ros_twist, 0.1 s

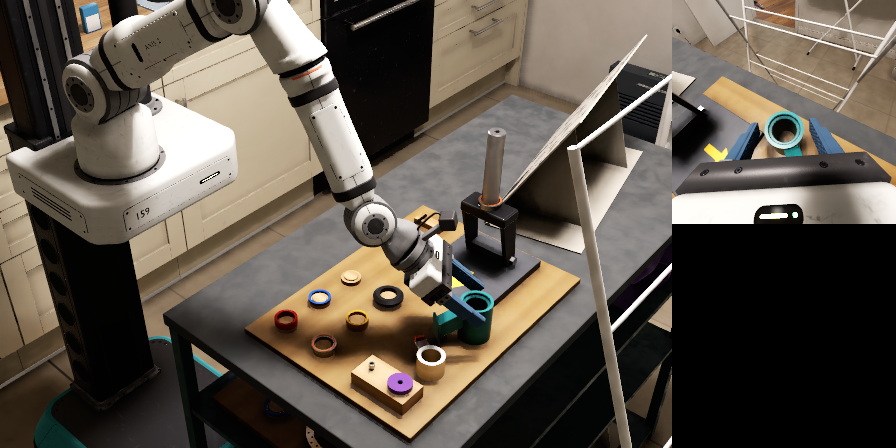R 729 176 80, 62 43 -66, 58 -82 0, 71. Base. Camera 1266 -724 969, -55 60 -58, 74 67 -2

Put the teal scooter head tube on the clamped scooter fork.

twist: {linear: {x: 0.000, y: 0.005, z: -0.048}, angular: {x: 0.00, y: 0.00, z: 0.00}}
gripper: {position: 0.071}
cmd_vel: {linear: {x: 0.000, y: 0.000}, angular: {z: 0.00}}
